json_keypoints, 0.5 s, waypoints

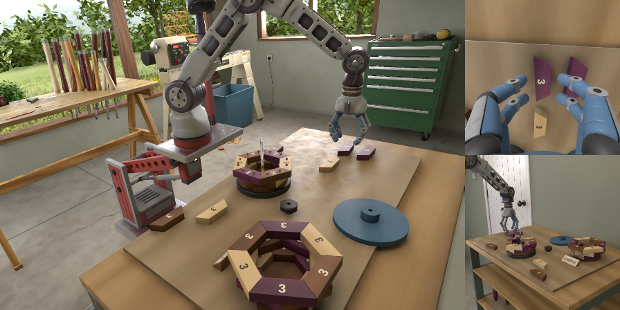R 862 198 65, -1 0 -100, 100 8 -1, 48, tips 18 -32 147, 18 32 146, -18 32 146, -18 -32 147. Base. Camera 1175 -736 472, -61 67 -43, 76 64 -8
{"arm": {"points": [862.4, 198.4, 185.4, 827.9, 195.7, 65.6, 895.3, 200.8, 65.2], "thumb": [18.1, -31.6, 146.8], "index": [18.4, 32.0, 146.2], "middle": [-18.4, 31.8, 146.4], "ring": [-18.4, -31.9, 146.7]}, "base": [0.0, 0.0, 0.000]}

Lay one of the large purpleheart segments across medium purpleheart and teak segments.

{"arm": {"points": [862.8, 199.6, 169.0, 831.8, 197.5, 49.3, 891.8, 201.7, 48.8], "thumb": [18.1, -27.1, 146.8], "index": [18.4, 27.6, 146.2], "middle": [-18.4, 26.8, 146.4], "ring": [-18.4, -26.4, 146.7]}, "base": [0.0, 0.2, 0.000]}
